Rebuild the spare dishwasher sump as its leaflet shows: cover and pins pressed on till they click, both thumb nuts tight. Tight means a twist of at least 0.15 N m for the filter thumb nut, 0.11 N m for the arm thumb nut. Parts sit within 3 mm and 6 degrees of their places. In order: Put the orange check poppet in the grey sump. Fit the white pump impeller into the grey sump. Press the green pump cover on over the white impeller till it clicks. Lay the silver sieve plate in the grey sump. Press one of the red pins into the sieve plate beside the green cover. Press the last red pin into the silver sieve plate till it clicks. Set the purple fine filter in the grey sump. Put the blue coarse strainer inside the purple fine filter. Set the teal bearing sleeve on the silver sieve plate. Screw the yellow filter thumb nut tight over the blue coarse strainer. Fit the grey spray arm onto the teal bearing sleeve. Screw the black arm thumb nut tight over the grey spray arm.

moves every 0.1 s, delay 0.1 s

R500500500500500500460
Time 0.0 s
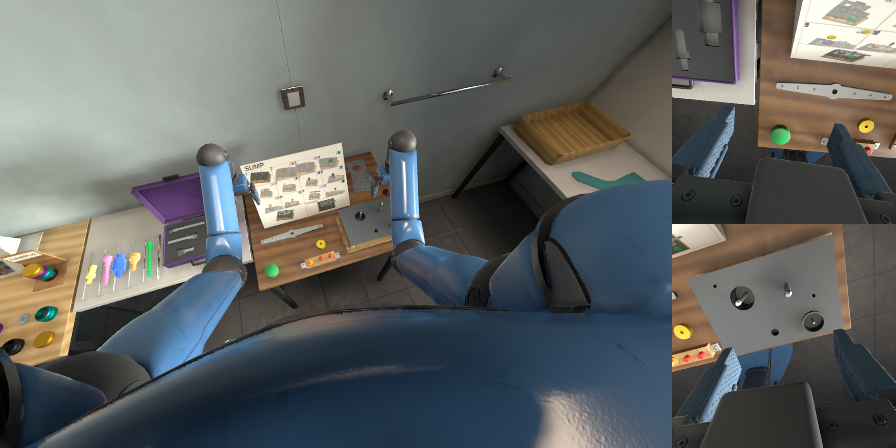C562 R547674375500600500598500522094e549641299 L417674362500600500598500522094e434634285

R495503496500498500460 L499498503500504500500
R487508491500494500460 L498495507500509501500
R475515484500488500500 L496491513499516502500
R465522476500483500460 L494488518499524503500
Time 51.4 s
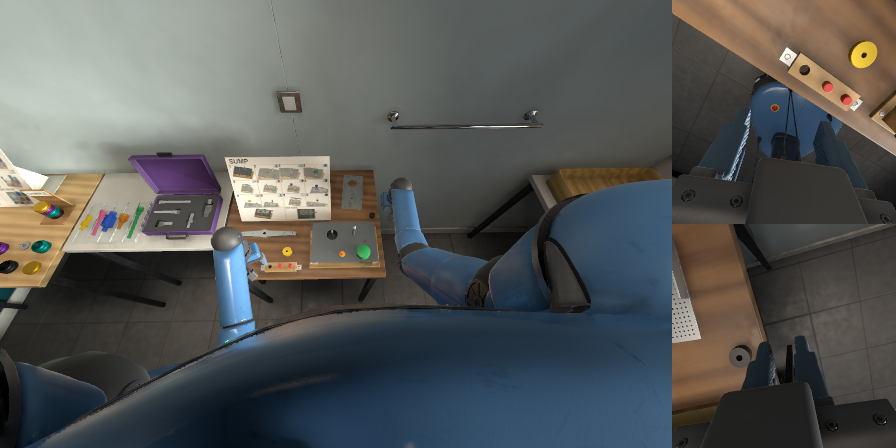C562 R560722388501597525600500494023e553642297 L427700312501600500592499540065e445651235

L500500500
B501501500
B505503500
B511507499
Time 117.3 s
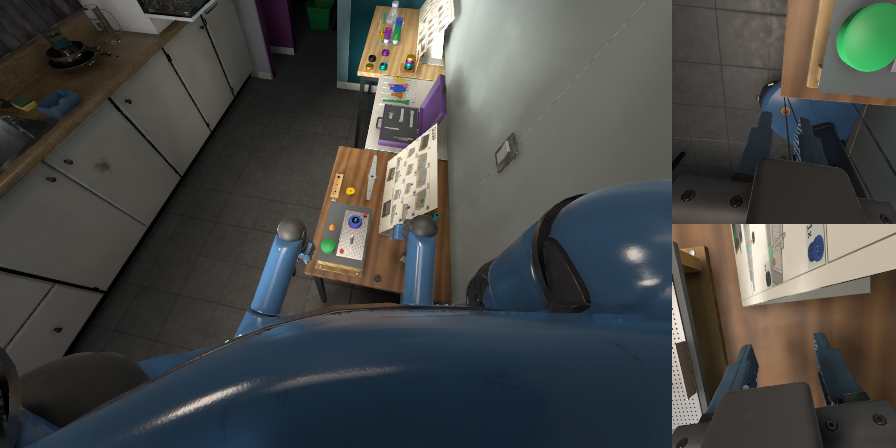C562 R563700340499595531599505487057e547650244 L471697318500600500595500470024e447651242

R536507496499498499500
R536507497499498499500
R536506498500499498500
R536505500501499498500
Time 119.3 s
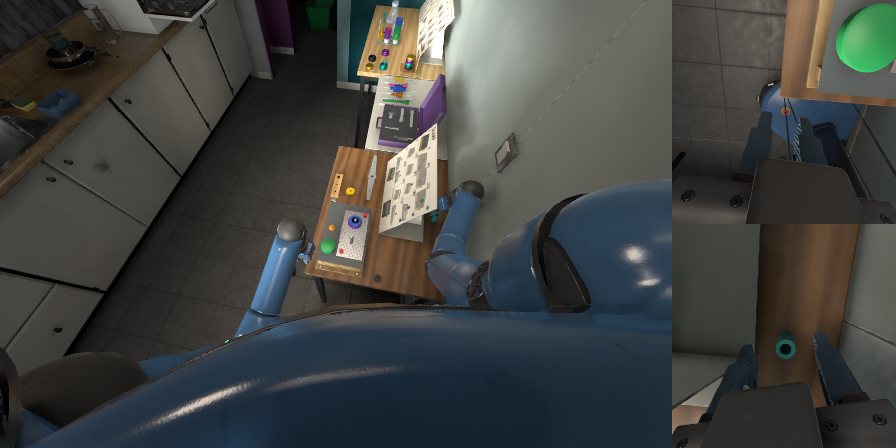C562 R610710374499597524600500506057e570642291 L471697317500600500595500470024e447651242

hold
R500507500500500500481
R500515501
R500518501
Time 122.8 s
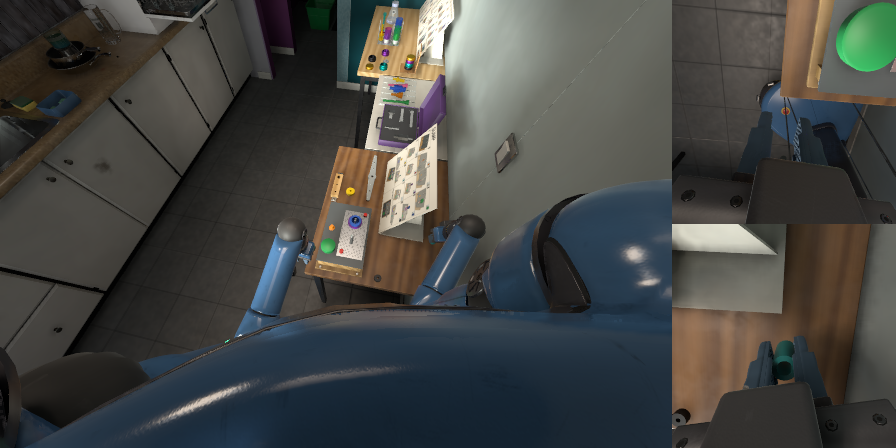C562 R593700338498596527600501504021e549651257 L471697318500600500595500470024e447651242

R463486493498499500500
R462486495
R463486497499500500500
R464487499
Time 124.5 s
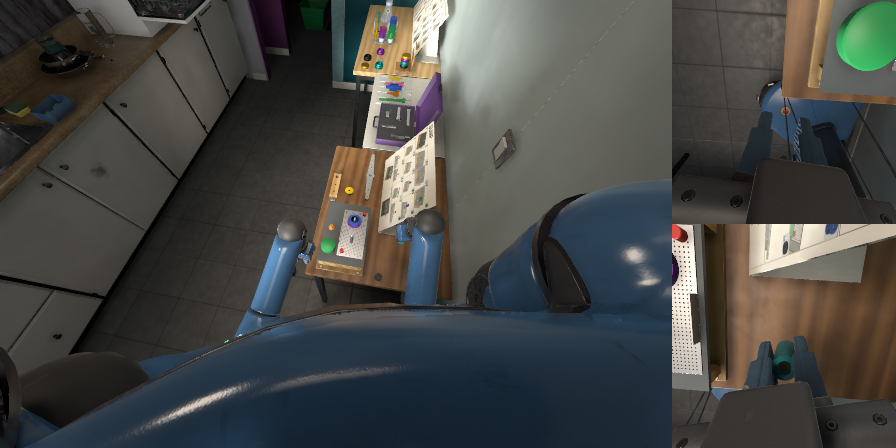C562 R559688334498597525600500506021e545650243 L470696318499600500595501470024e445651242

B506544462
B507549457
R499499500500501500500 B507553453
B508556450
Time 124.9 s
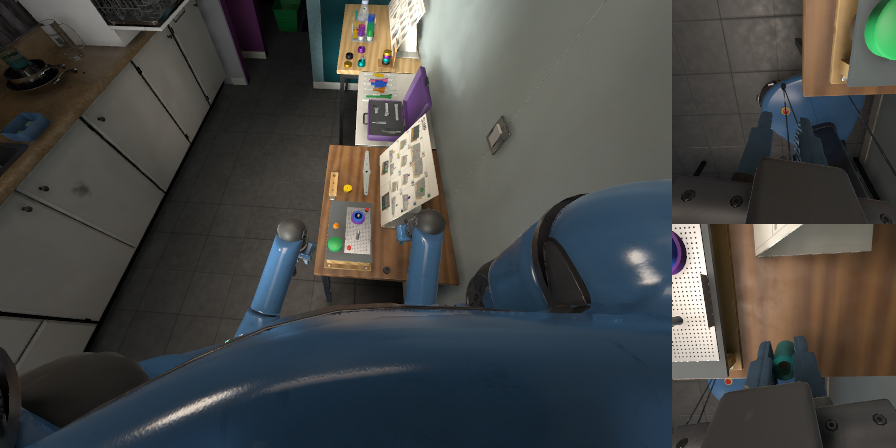C562 R560688334498597525600500506021e547650243 L471697318500600500595500470024e447651242

B509559447
B510561446
B509562445
R499500501 B509560447
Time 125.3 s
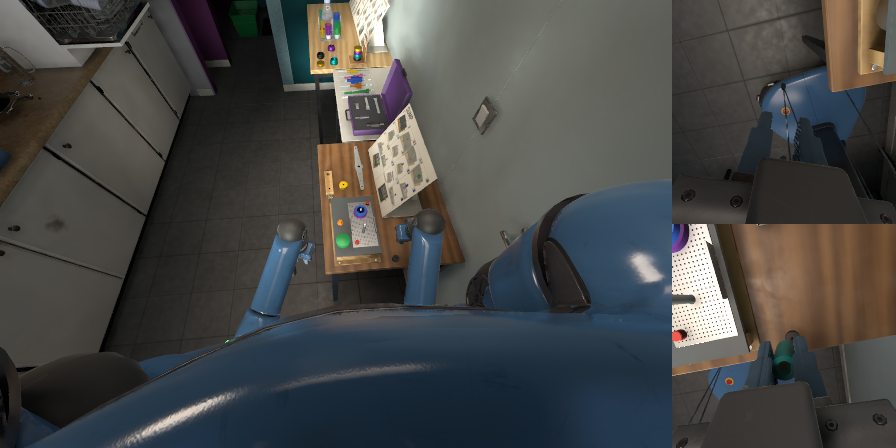C562 R560688334498597525600500506021e547650243 L470697318500600500595500470024e447651242

B509557449
B508554452
B507550455
B506545460
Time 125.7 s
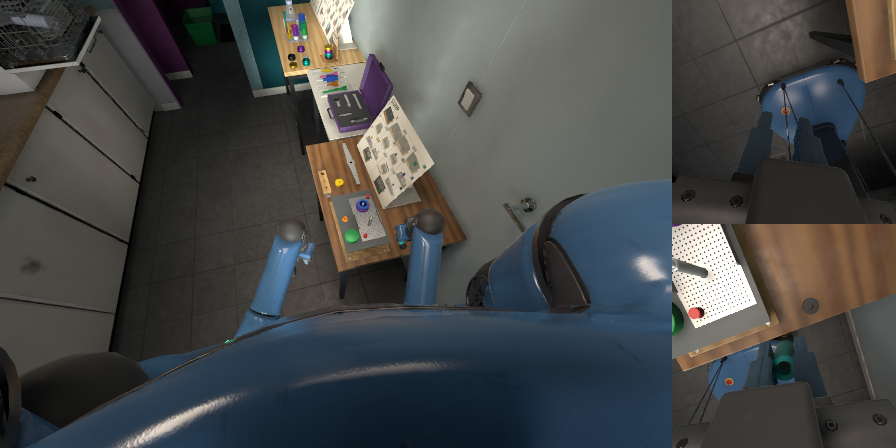C562 R560687334499597525600500506021e548650243 L471697318500600500595500470024e448651242

B505538465
B504531472
B503524479
B502516486
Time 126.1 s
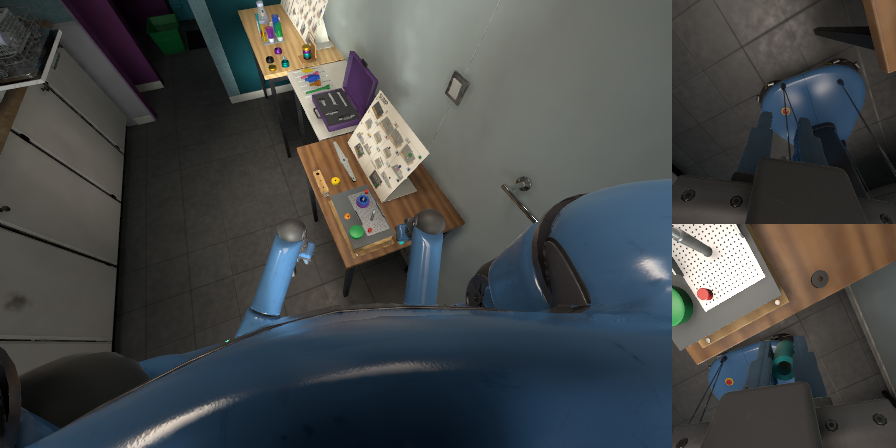C562 R561687334499597525600500506021e549650243 L471697318500600500595500470024e448651242

B501507493
B501503496
B504506491
B508512483
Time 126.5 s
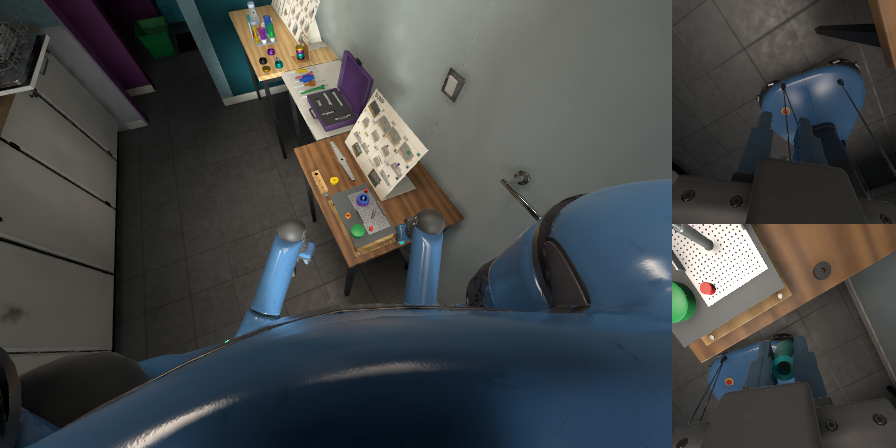C562 R560688334499597525600500506021e548650243 L471697318500600500595500470024e448651242

B511518475
B515524467
B519529460
B523533453
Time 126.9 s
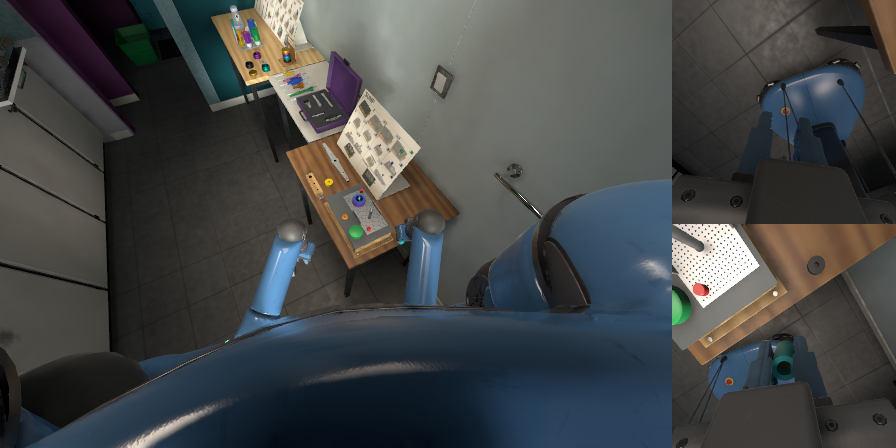C562 R560688334498597525600500506021e546650243 L470696318500600500595500470024e446651242

B526537446
B528540440
B531543435
B533546431
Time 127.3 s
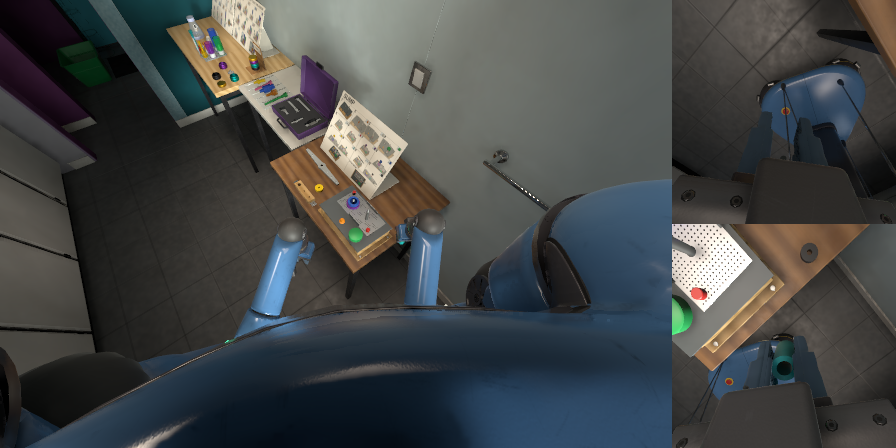C562 R560688334498597525600500506021e547650243 L471697318500600500595500470024e447651242

B535549427
B537551424
B539553422
B540553420
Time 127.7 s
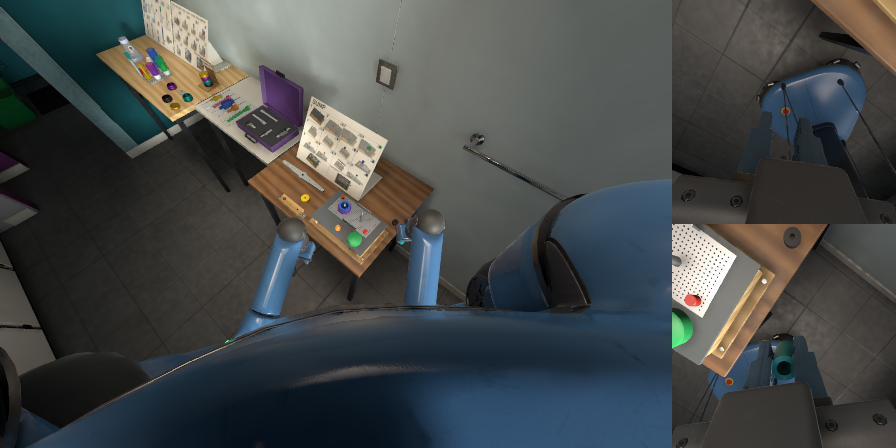C562 R560687334499597525600500506021e547650244 L471696318500600501595500470024e447651243

B539553420
B539553419
B539553421
B538552422
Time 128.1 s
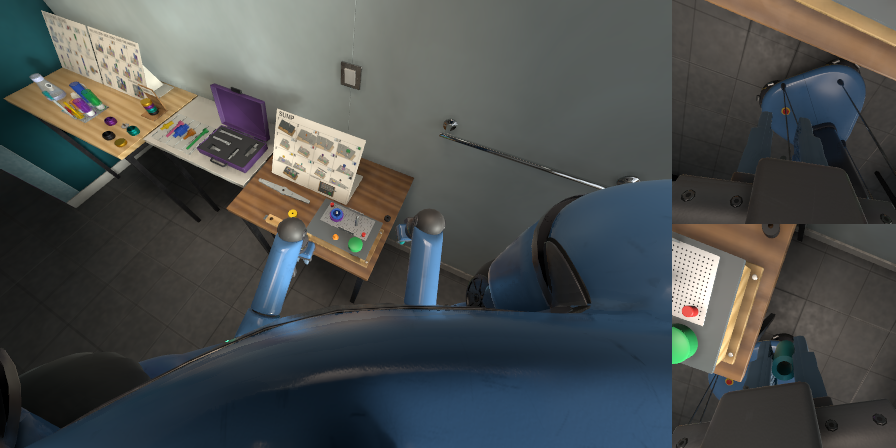C562 R560688334499597525600500506021e548650243 L471697318500600500595500470024e448651242

L500500501 B536550426
B535548428
B533545432
B530542438
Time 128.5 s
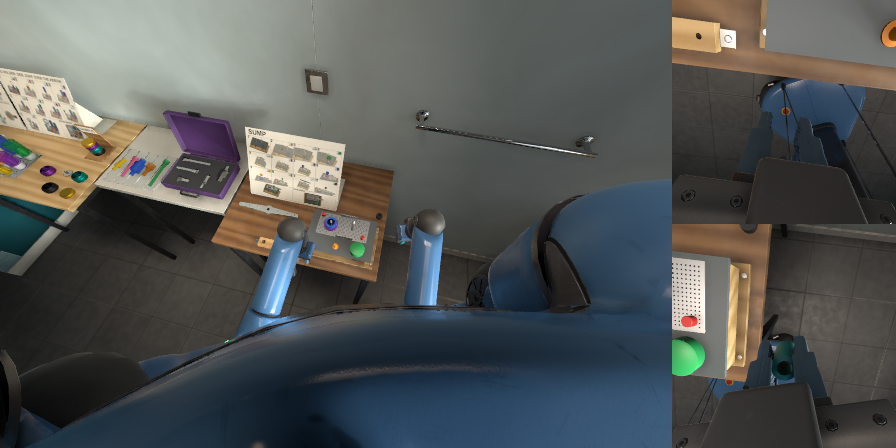C562 R560687334499597525600500506021e548650243 L471697318500600500595500470024e448651243

B527538443
B524535448
B520531455
B517526463
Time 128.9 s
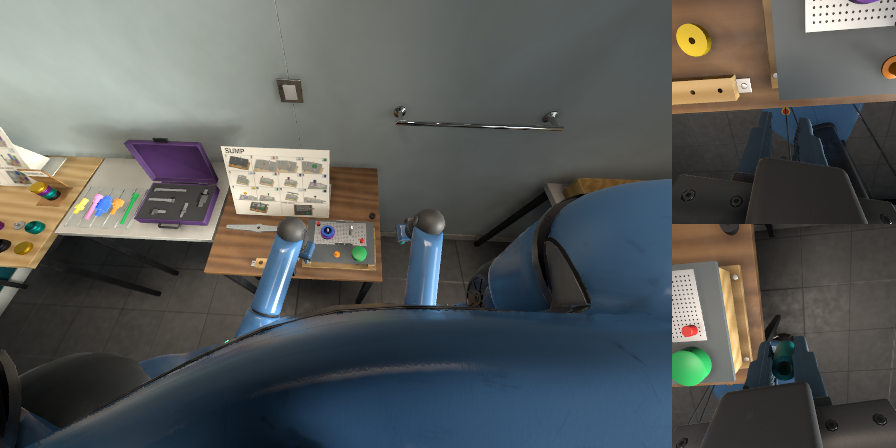C562 R560688334499597525600500506021e548650243 L471697318500600500595500470024e448651242

B514520470
B510515478
B506510486
B503505493
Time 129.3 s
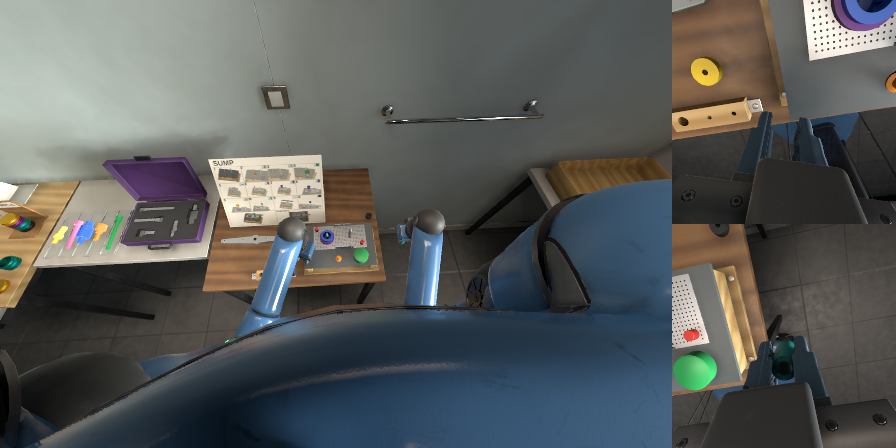C562 R560688334499597525600500506021e548650243 L471697318500600500595500470024e448651242

hold
hold
hold
hold
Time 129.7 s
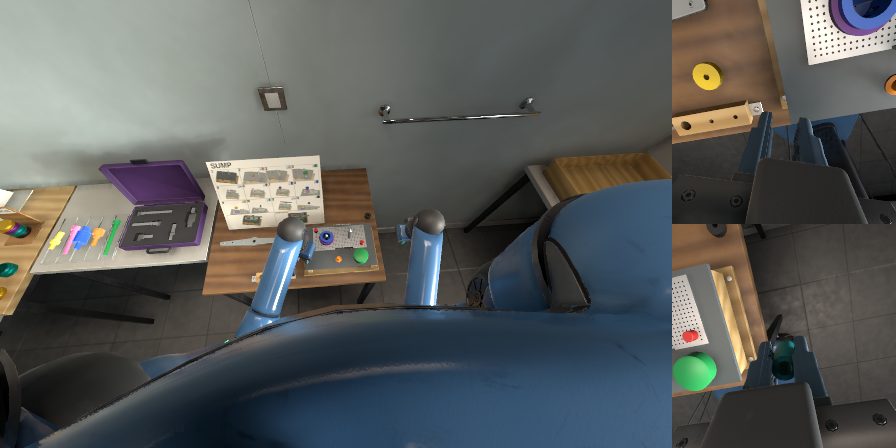C562 R560688334499597525600500506021e547650243 L471697318500600500595500470024e447651242

hold
L492501502500495500532
L485502504500489500500
L476503507500482500500
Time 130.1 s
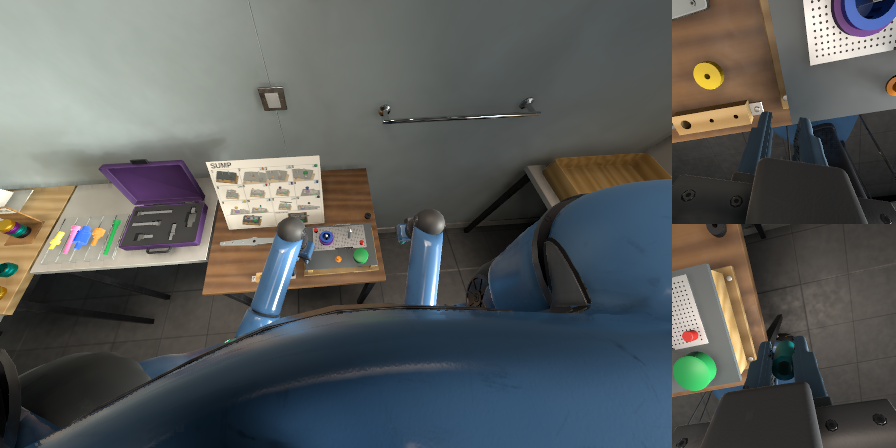C562 R560688334499597525600500506021e547650243 L470697318500600500596500473024e447651242

L468504509500476500500
L464507510500473500500
L462510511500471500500
L465516510500471500500
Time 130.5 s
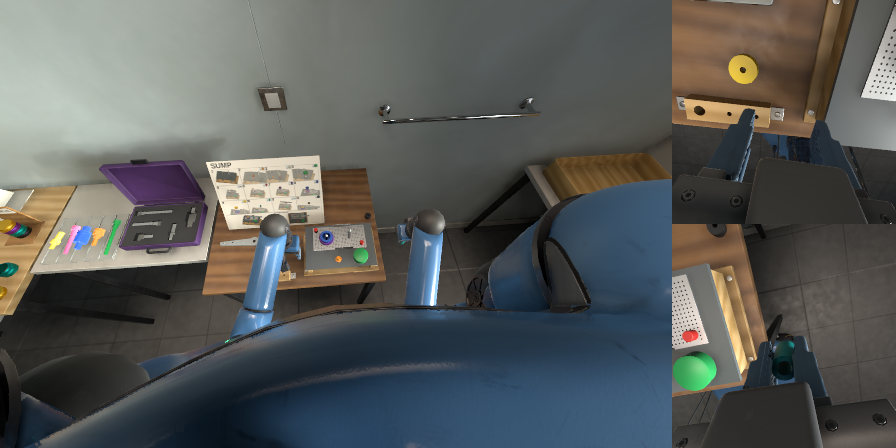C562 R560688334499597525600500506021e547650243 L456699322500600500600500507056e446650243

L471523509500472501500
L481528506500474501500
L489528503500477500500
L495522501501483500500
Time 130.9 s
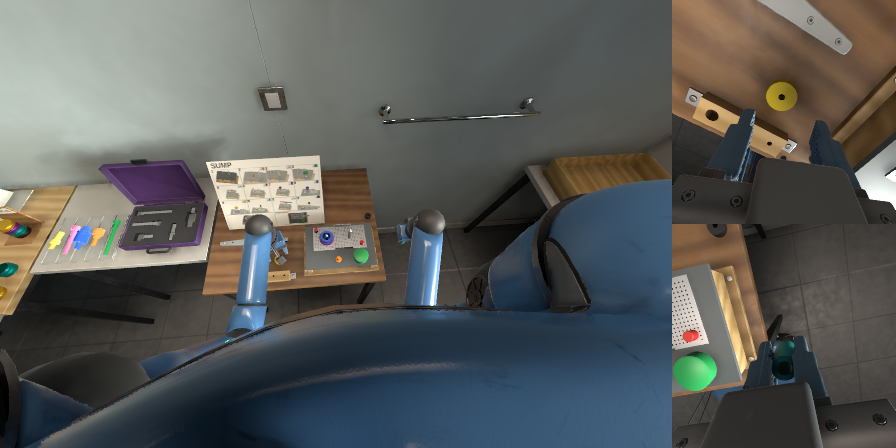C562 R560688334499597525600500506021e547650243 L444709326500600500588500548056e445650246

L498514500501490501500
L500506499500496501500
L500501500500499500500
hold
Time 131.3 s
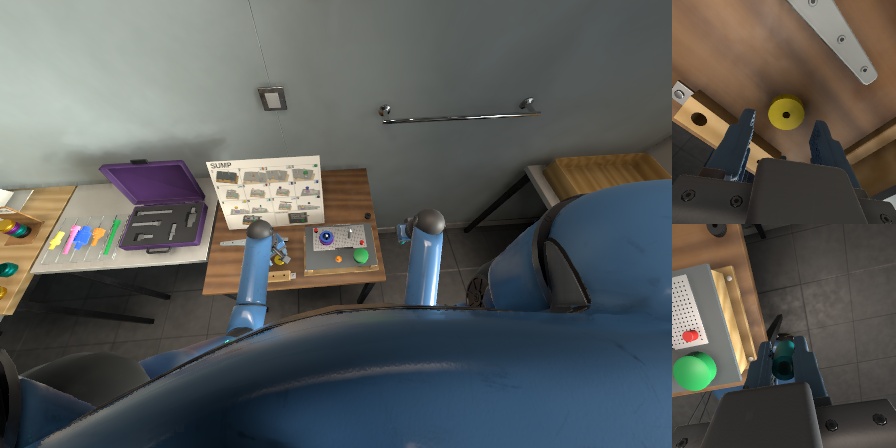C562 R560688334499597525600500506021e547650243 L442716326500600500578500563056e444650246

hold
L501509501
L502518501
L501519501
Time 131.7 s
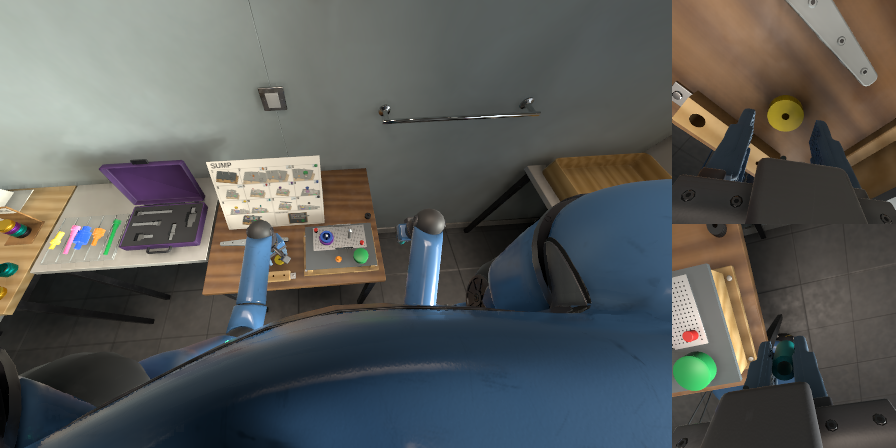C562 R560688334499597525600500506021e547650243 L442718326500600500578500563056e444650247

L500516501
L500510500
hold
hold
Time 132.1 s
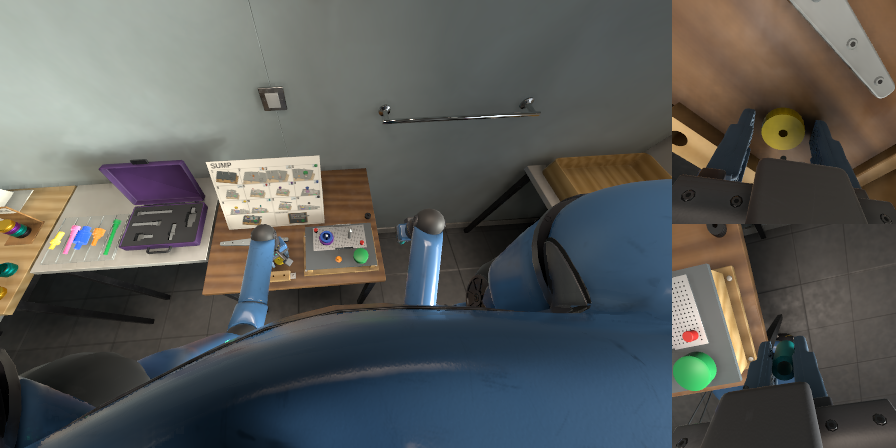C562 R560688334499597525600500506021e547650243 L443725327500600500578500563056e444650248

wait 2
L500500500500500500460
L500500500500500500460
L500500500500500500460
L500499500
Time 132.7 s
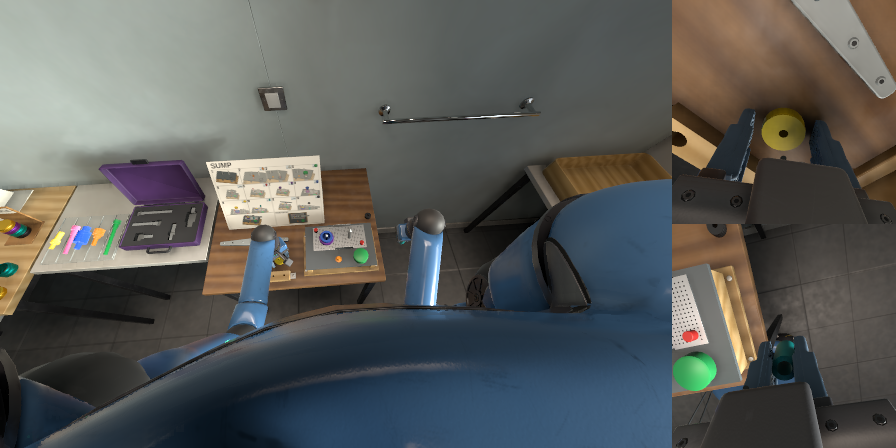C562 R560688334499597525600500506021e547650243 L443725326500600500578500563054e444650248

L500499500500500500460
L500500500500500500490
L500498500500499500490
L500489500500494500490
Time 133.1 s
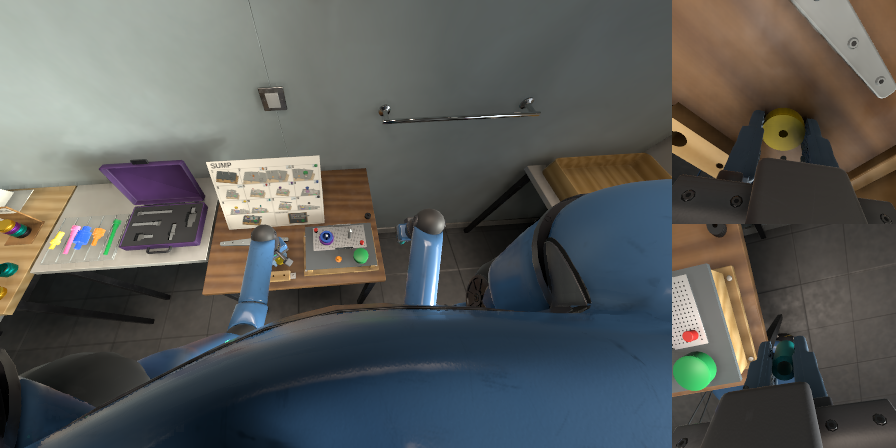C562 R560688334499597525600500506021e547650243 L443725327500600500578500563039e444650248

L501478500500487500500
L504466501500478500500
L507457502500471500500
L513455504500468500500
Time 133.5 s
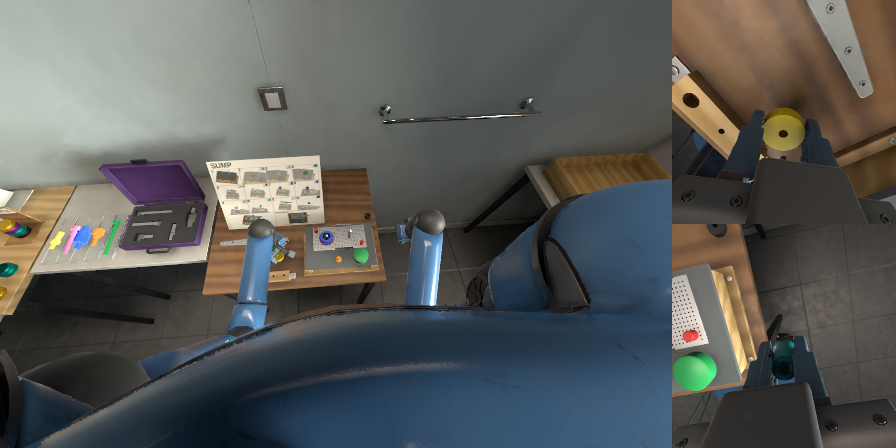C562 R560688334499597525600500506021e547650243 L444713327500600500559500581039e445650247

L521457507500466500500
L530464510499465500500
L538473513499465500500
L543484515500465500500
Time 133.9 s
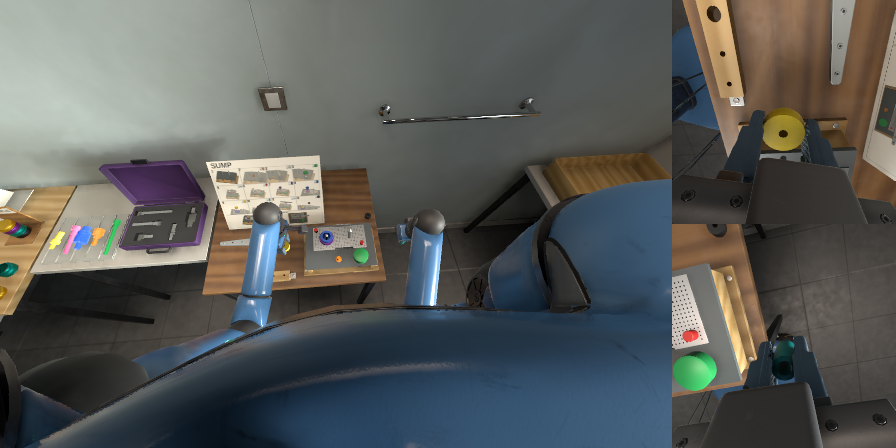C562 R560688334499597525600500506021e547650243 L455695331499600500510500600039e446649251

L547493515500465499500
L548498515500465499500
L547501515501466500500
L545503515501467500500
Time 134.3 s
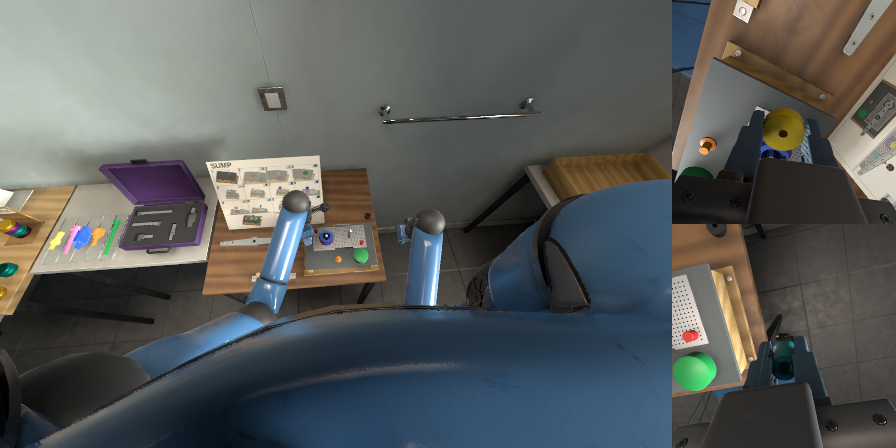C562 R560688334499597525600500506021e547650243 L475692337499600499458500591039e452647261

L540504513500470499500
L527506509500478499500
L514508505501487500500
L505506502501494500500
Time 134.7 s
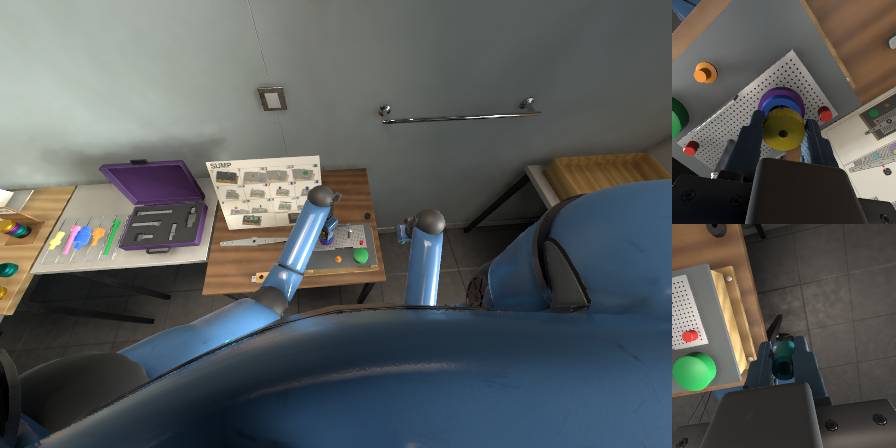C562 R560688334499597525600500506021e547650243 L490695342499600499427500568039e459643268

L501501500
hold
hold
L500500500
L500502500
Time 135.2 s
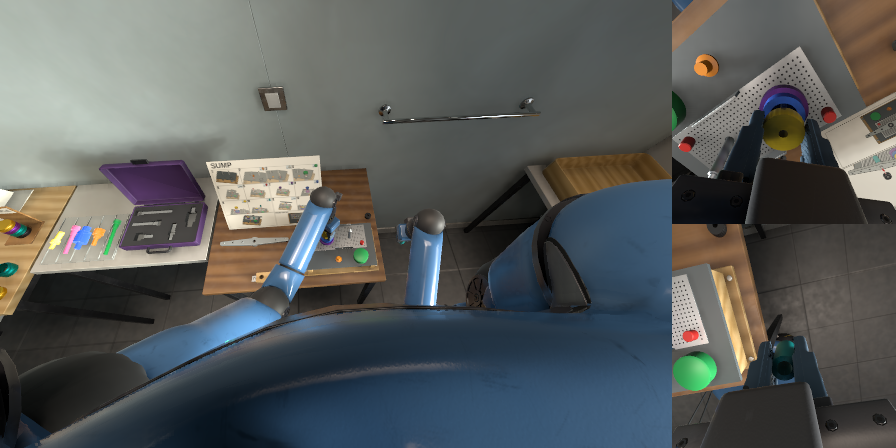C562 R560688334499597525600500506021e547650243 L491696342500600500424500565039e460643269

L500504500500500499500
L500505500
L500505500
L500505500
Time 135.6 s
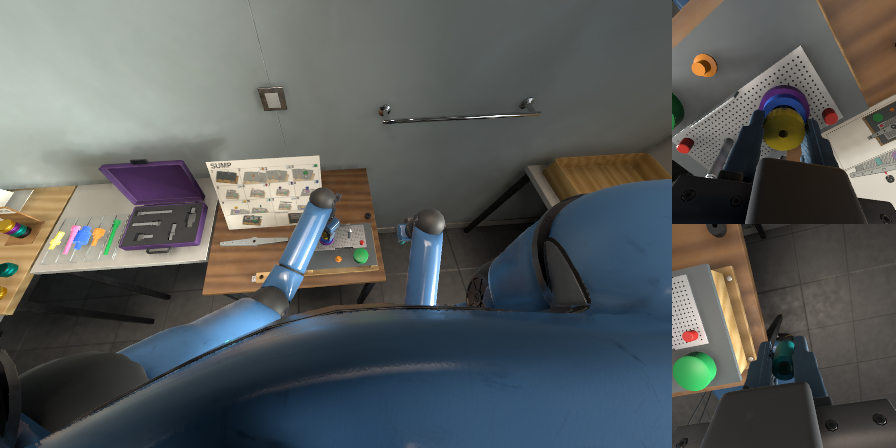C562 R560688334499597525600500506021e547650243 L491697342500600500424500565039e460643269

L500504500
L500504500
L500504500
L500503500
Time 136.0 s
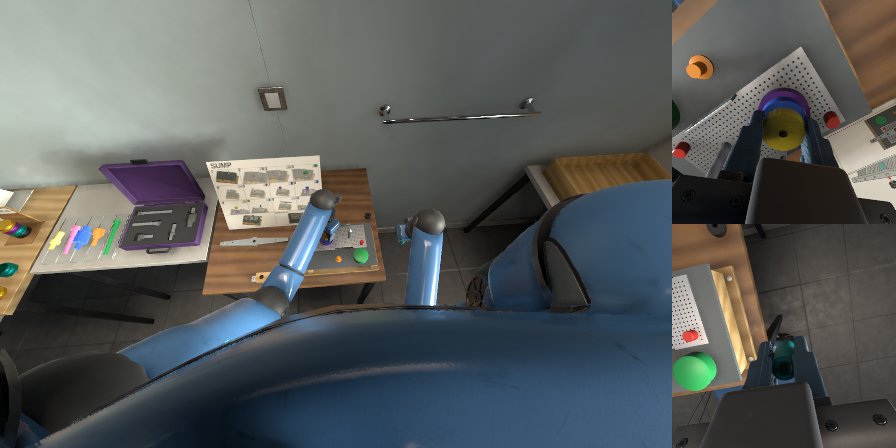C562 R560688334499597525600500506021e547650243 L491700342500600500424500566039e460643269

hold
hold
hold
L500501500500523500500
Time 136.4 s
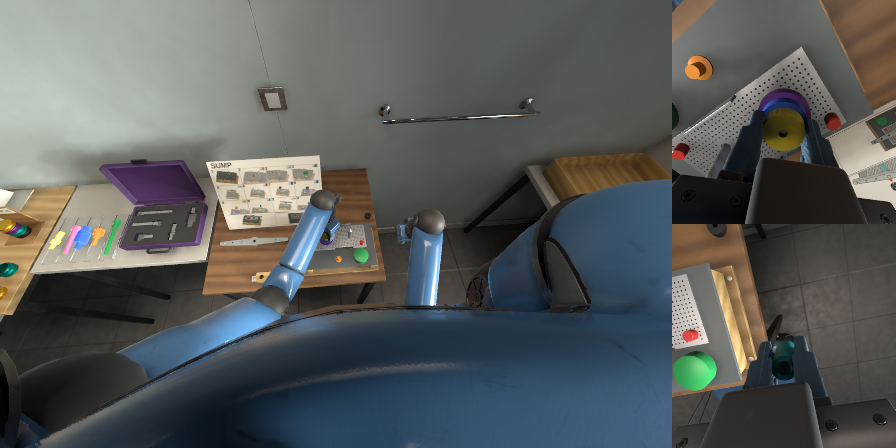C562 R560688334499597525600500506021e547650243 L491700343500600500424500566039e460643269

L500501500500545500500
L500501500500553500500
L500501500500553500500
L500501500500553500500
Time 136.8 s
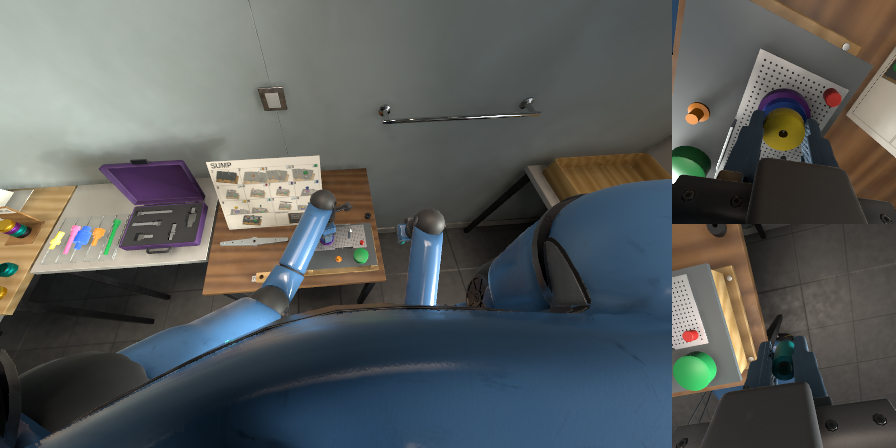C562 R560688334499597525600500506021e547650243 L491700343500600500479500598039e460643269

L500501500500554500500
L500501499500554500500
L500501499500553500500
L500501499500553500500
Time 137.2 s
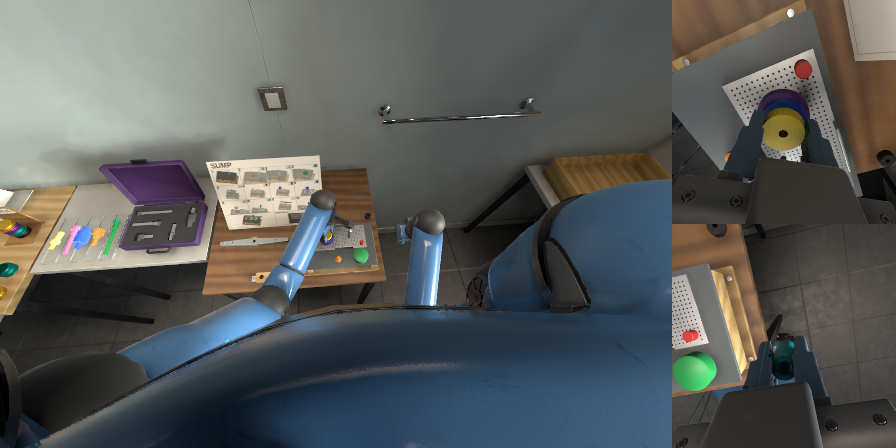C562 R560688334499597525600500506021e547650243 L491700343500600500556500583039e460643269

L500501499500553500500
L500501499500553500500
L500501499500554500500
L500501499500553500500
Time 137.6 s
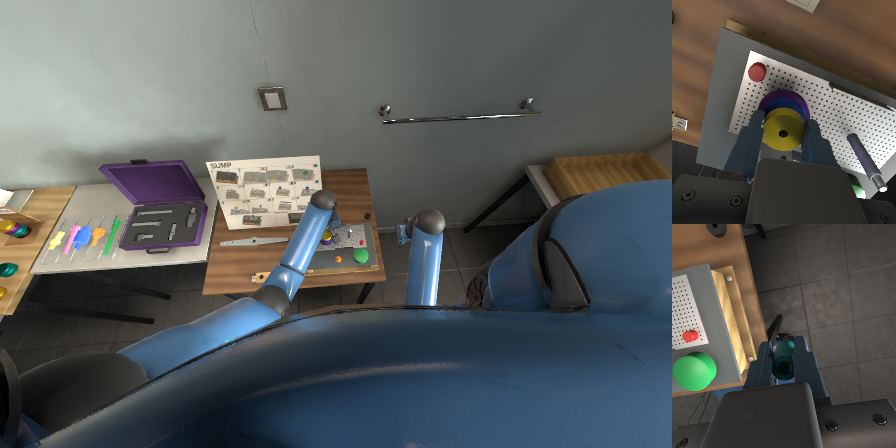C562 R560688334499597525600500506021e547650243 L491700343500600500599500516039e460643269

L500501499500553500500
L499501499500553500500
L499501499500553500500
L499501499500553500500
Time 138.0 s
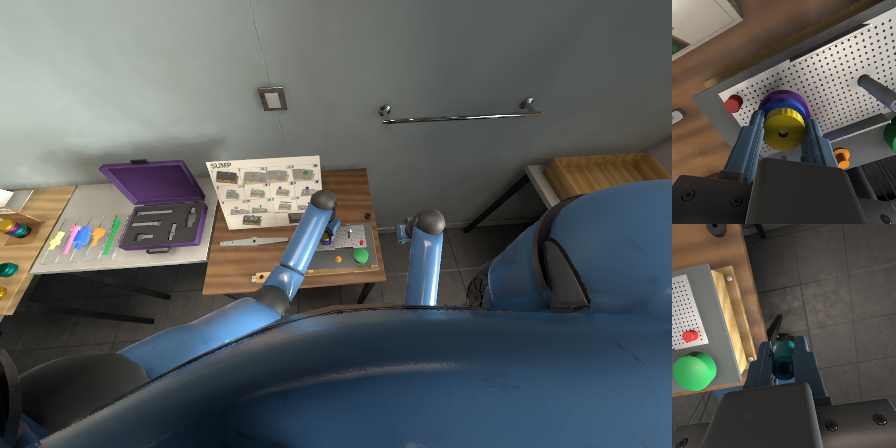C562 R560688334499597525600500506021e547650243 L491700343500600500579500439039e460643269

L499501499500553500500
L499501499500553500500
L499501499500553500500
L499501499500553500500
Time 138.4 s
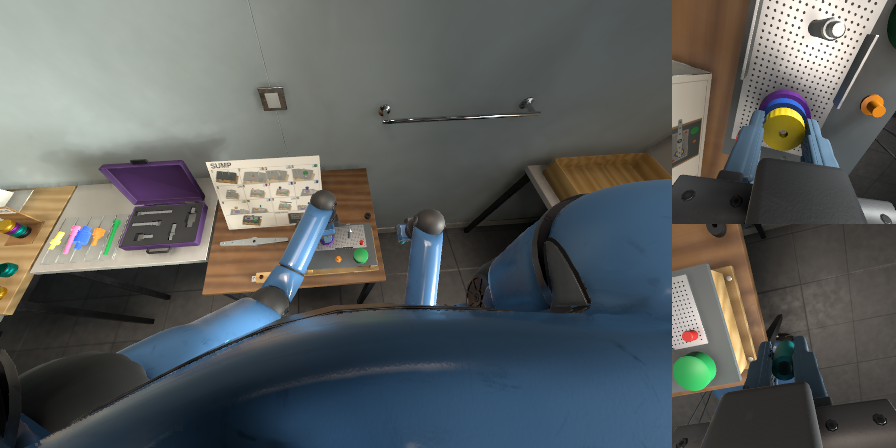C562 R560688334499597525600500506021e547650243 L491700343500600500510500401039e460643269

L499501499500553500500
L499501500500552500500
L499501500500553500500
L499501500500553500500
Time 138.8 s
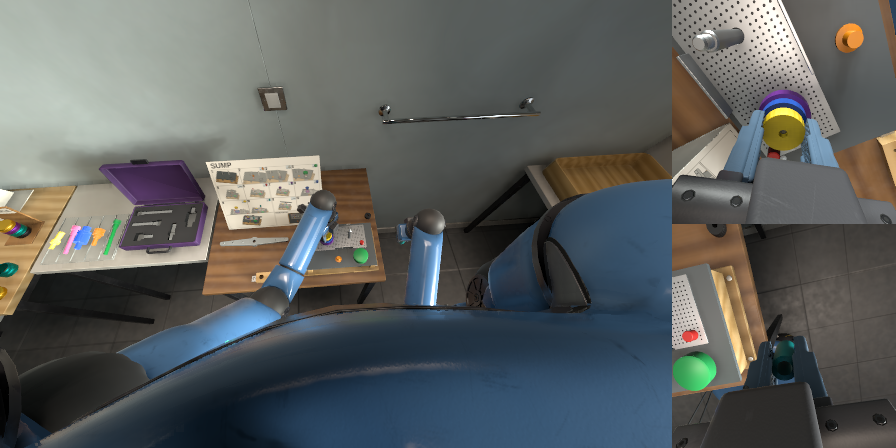C562 R560688334499597525600500506021e547650243 L491700343500600500435500424039e460643269

L499501500500553500500
L499502500500553500500
L499502500500549500500
L499501500500530500500
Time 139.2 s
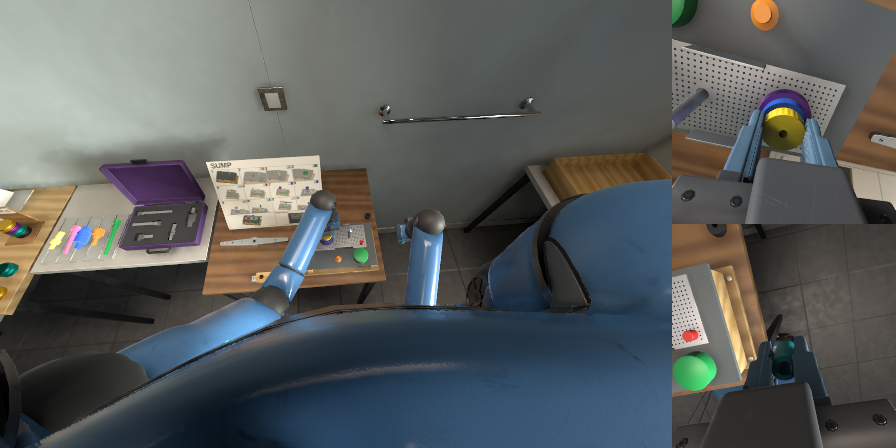C562 R560688334499597525600500506021e547650243 L491700343500600500400500495039e460643269

L499501500500510500500
hold
hold
L500500500500500500500
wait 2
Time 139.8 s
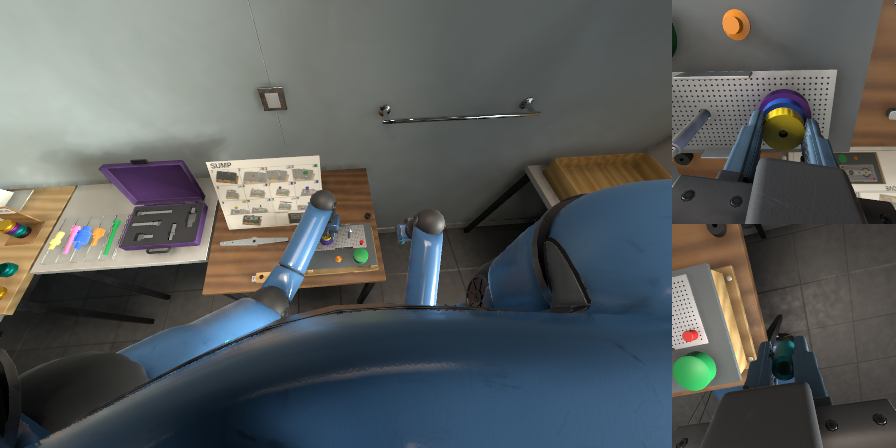C562 R560688334499597525600500506021e547650243 L491700342500600500401500513039e460643269

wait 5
L500500500500500500510
hold
hold
hold
hold
